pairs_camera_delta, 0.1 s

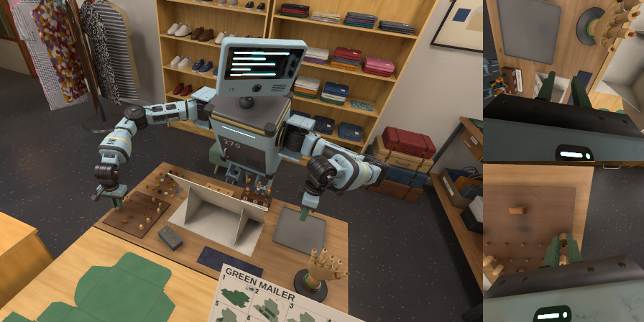R -578 207 1096, -10 79 61, -99 -14 2, 15. L 226 192 857, -11 79 60, -35 53 -77, 32. Base. Camera 1703, 10 -79 -60

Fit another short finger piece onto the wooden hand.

R: position x=+8 y=-29 z=-20 rotation rx=+0.2 ry=-2.0 rz=-1.5 grip=-15 | L: position x=+0 y=+0 z=+0
